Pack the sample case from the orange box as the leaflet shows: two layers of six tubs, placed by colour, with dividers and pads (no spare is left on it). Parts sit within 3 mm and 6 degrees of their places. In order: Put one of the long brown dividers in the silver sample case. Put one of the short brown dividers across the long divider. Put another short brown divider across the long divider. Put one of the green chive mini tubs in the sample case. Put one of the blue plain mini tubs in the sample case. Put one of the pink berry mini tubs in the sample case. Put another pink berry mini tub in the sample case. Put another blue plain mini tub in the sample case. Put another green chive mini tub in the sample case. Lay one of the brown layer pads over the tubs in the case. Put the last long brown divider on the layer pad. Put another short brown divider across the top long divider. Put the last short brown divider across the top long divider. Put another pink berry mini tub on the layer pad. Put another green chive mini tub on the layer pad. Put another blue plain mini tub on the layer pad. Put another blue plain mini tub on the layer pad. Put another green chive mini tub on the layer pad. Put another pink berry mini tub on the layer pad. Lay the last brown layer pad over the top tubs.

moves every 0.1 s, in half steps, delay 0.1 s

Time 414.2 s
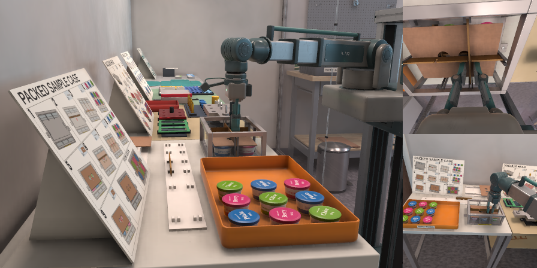C514 R527562531500600500490500600016e548507545

R490390491500486500500
R461404464500462500500
R432442437501434498500
R409490417501414498500
R403522411500408500500
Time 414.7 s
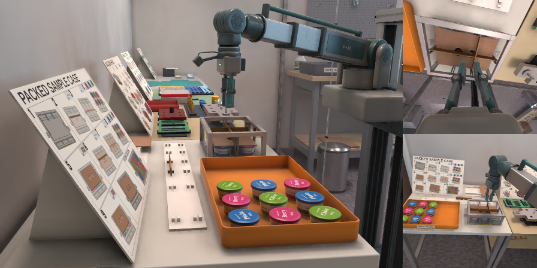C514 R519544523500600500462500593016e542491539

R405540409500406500500
R405548409500406500500
R403556411500406500500
R404558413499406502500
R407564416499408502500
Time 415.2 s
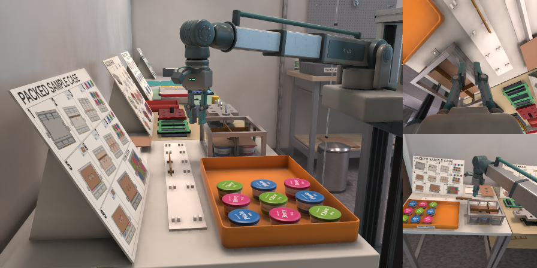C514 R497554502501600501409500542016e519498519

R414568420499414502500
R437566440500436500500
R461552464500460500500
R484532484499480502500
hold
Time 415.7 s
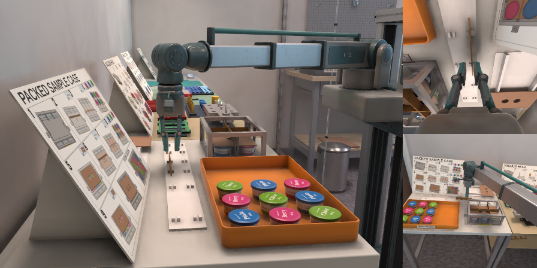C514 R482568488500600501400501491016e502510503

hold
hold
R498520499
R497540501
R497540501
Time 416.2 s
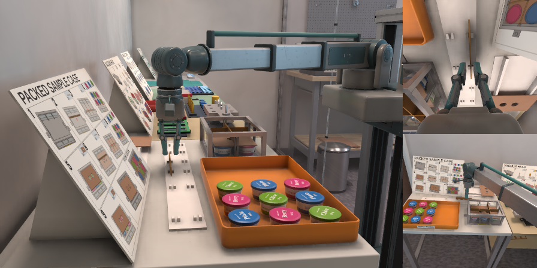C514 R482569488500600500401500489016e502513503

R497524501
hold
R500504500
R500502500500500500484
hold
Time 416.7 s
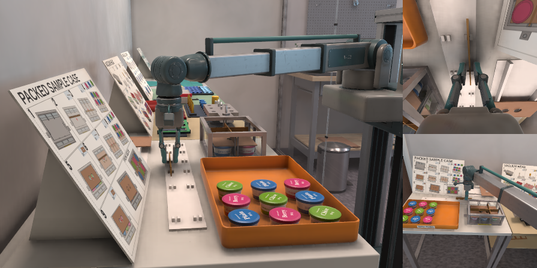C514 R481575488500600500401500489016e501517503

hold
hold
hold
hold
hold
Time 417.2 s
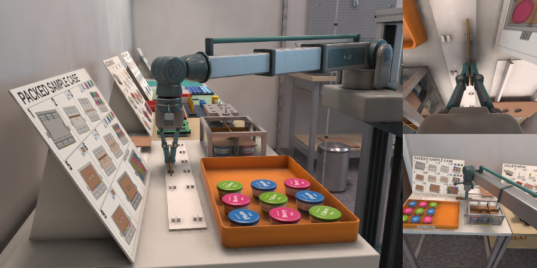C514 R481575488500600500401500489002e501518503

hold
R500482500
R502460501500502500500
R507424504500510500500
R518398510500522500500
R541392521501544498500
R566404535499564497500
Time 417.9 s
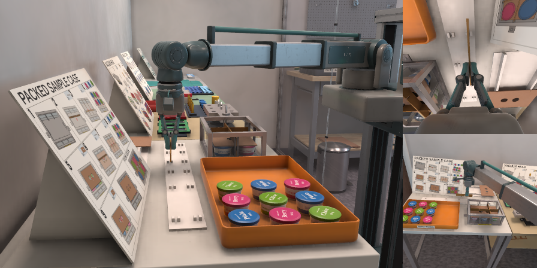C514 R482566488500600500400500493002e503507504

R584434544500578500500
R590460549500584500500
R595480549500586500500
R595492549501588498500
R596500550501588498500
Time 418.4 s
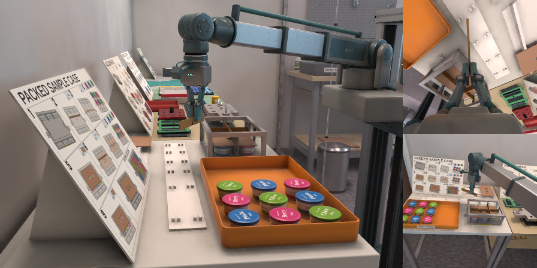C514 R500549498500600500414500552002e520494513

R593504551500588500500
R593506551500588500500
R590508549500584500500
R575510539501570498500
R556512528501550498500
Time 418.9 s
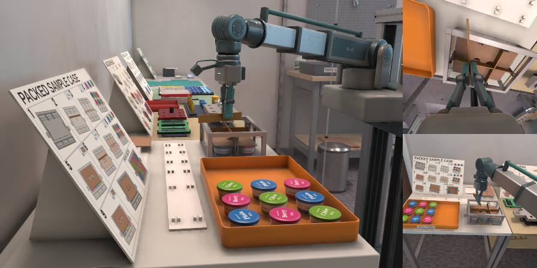C514 R520549509500600500461500592002e542495525

R529510515498528499500
R512504508498512499500
R502500501
hold
hold
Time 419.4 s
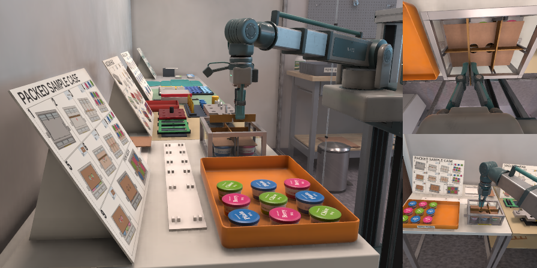C514 R529551514500600500490500600002e549497530

R500506500
R500514500502500501500
R500530500
R500544500
R500552500
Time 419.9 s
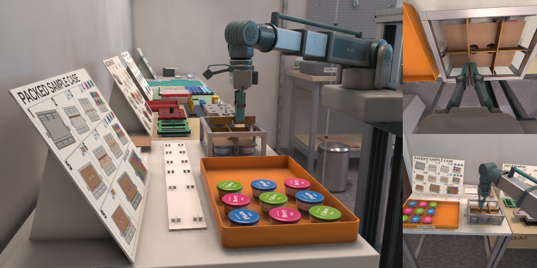C514 R529553514500600500490500600002e549499529

R500552500
R500540500
R500526500
R500512500
hold
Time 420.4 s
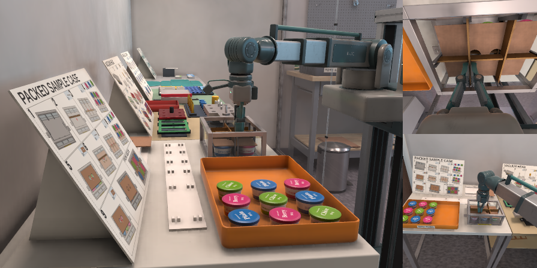C514 R529563514500600500490500600002e549507529

hold
hold
R500500500500500500510
hold
hold
hold
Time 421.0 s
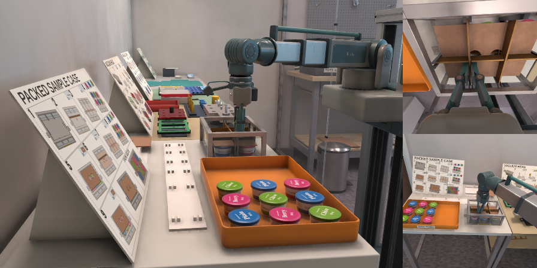C514 R529564514500600500490500600005e549508529

hold
hold
R500482500
R500458500
R501422496500498500500
R504402483500496500500
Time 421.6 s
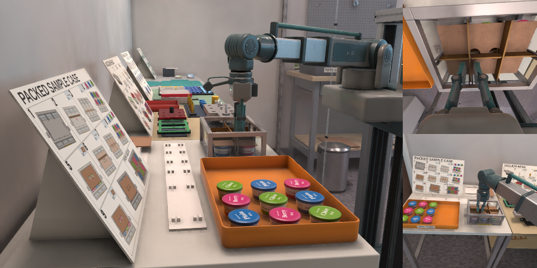C514 R529559513500600500490500600016e549505529

R516422444500486500500
R529462399500476500540
R539500367500470500540
R540518358500468500540
R541524361500468500537
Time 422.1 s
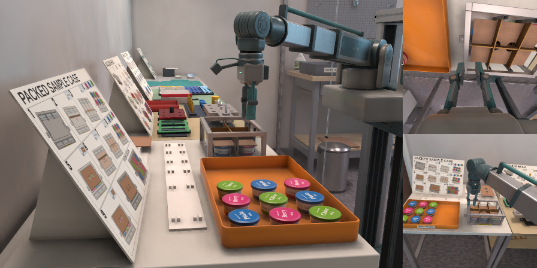C514 R534548498500600500478500598023e552494515

R540526363498468499500
R541526361498468499500
R541528361498470499500
R541530361500470500500
R540532365500468500500
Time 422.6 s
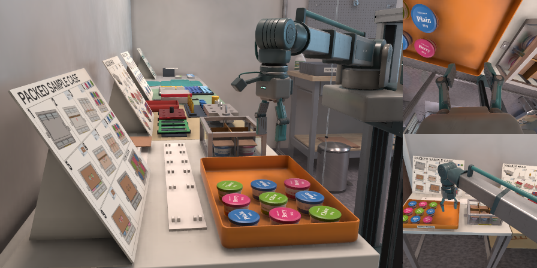C514 R544554463500600500452500588060e558499486

R538538369498470499500
R535546381498472499500
R525546413498480499500
R516540448500488500500
R507526478
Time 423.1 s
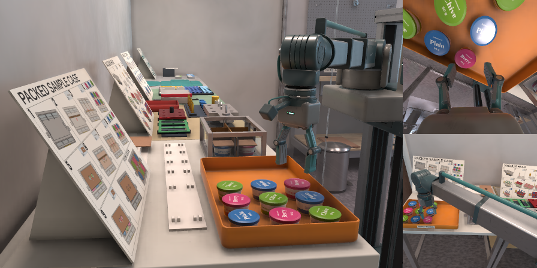C514 R552564437500600501435500576060e564507459

hold
R501502498
hold
hold
R500516500498498499500
R500530500
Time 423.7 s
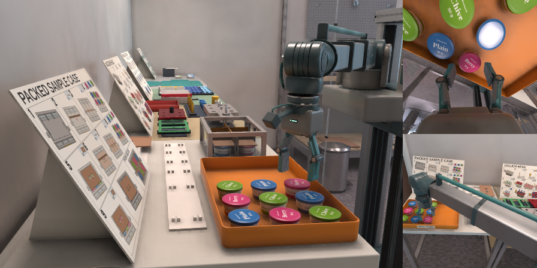C514 R552566435500600500434500575060e565510456

R500532500
R500520500
R502510501
hold
hold
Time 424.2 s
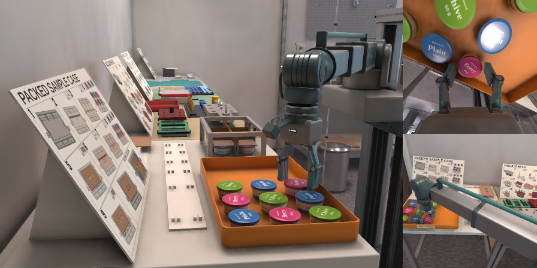C514 R552571435500600500433500575060e565514457

R500500500500500500489
hold
hold
hold
hold
hold
